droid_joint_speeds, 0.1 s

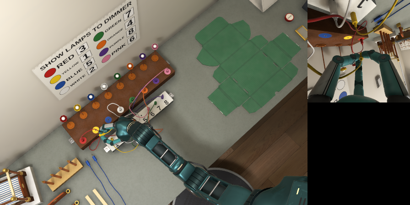R joints 14 22 89 -5 -74 -71, 660 -74 908, 77 37 -52, 2 80 60, 3, tips 0 -5 151, 15 9 151, -6 3 151. Torso joints 677. Base. Camera 352 89 2211, 13 -27 -96, -91 -41 0

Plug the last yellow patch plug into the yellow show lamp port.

[-0.11, 0.32, -0.31, -0.31, 0.09, -1.03, 0.75, 0.000, 0.010, -0.005, 0.000, 0.000, 0.000, 0.000, 0.000, 0.000, 0.000, 0.000, 0.000, 0.00]
